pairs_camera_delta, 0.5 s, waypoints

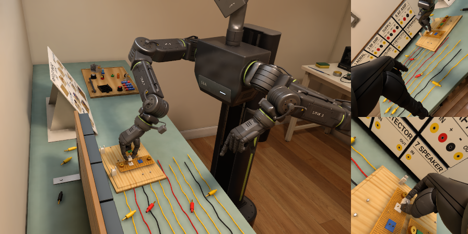R -161 139 1013, -7 88 48, -89 15 -42, 3, tips 13 28 104, 13 50 105, 6 38 53, -9 36 47, -18 35 43. L 186 105 873, -8 87 48, 97 -4 24, 60, tips 13 11 103, 13 -88 104, 5 -36 62, -9 -33 56, -18 -33 51. Base. Camera 679, 8 -87 -48

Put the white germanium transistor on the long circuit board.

R: position x=+3 y=+4 z=+6 rotation rx=-0.5 ry=-0.8 rz=-0.7 grip=-3 thumb thumb_x=+1 thumb_y=+15 thumb_z=-5 index index_x=+2 index_y=-15 index_z=-6 middle middle_x=+0 middle_y=+0 middle_z=+0 ring ring_x=+0 ring_y=-1 ring_z=+0 little little_x=+0 little_y=+0 little_z=+0 | L: position x=+0 y=+0 z=+0 rotation rx=-0.1 ry=+0.0 rz=+0.0 grip=+1 thumb thumb_x=+1 thumb_y=-1 thumb_z=+0 index index_x=+0 index_y=-1 index_z=+0 middle middle_x=+0 middle_y=+0 middle_z=+1 ring ring_x=+0 ring_y=+0 ring_z=+0 little little_x=+0 little_y=+0 little_z=+0 | base forward=+0 left=+0 turn_left=+0.0
